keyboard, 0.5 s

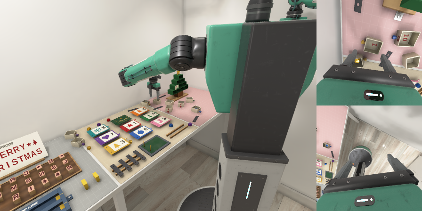R 718 122 1000, 0 100 0, 98 0 -20, 110. L -62 530 1287, -1 100 0, 72 0 -69, 74. Base. Camera 1366, -2 43 90, 100 6 0

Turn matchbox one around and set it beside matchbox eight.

L> d20 f4 w4 e4
